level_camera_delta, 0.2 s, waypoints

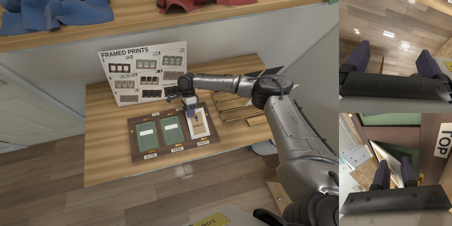R 110 643 285, 15 77 -63, -18 64 74, 26. L -377 239 -133, 0 100 0, 94 0 34, 94. Base. Head -20 66. Camera 1521, 0 91 41, 100 0 0

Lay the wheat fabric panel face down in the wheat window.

R497508510501500499500 L500500500 B500500500
